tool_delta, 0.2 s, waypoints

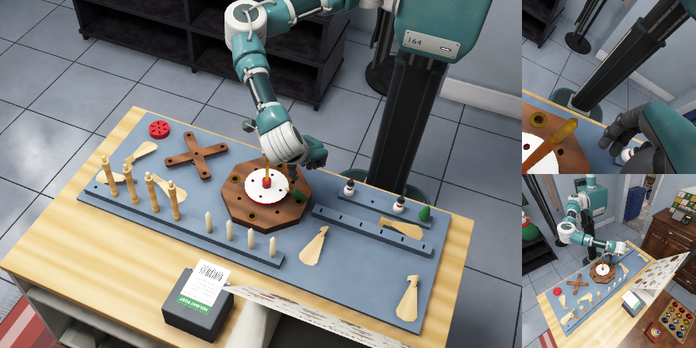R 106 1013 840, 1 100 0, 61 -1 79, 32, tips 15 23 124, 24 70 125, 7 70 125, -10 40 66, -21 40 59. Base. Camera 1948, 1 78 63, 100 -1 0

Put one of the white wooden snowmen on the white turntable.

R430561522503501549500t500500500i500500500m500500500r500500499l500499501 B500500500
